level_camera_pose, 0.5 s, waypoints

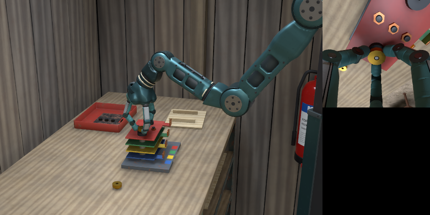R -67 573 1384, -1 100 0, 99 1 -17, 26, tips 0 -21 151, 19 11 152, -18 11 152. Base. Camera 1555, 0 34 94, 100 0 0
R483643596499600500599501483026t500500500i500500500m500500500 B500500500

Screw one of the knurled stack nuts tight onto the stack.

R483643596500600501569500572028t500499500i500501500m500501500
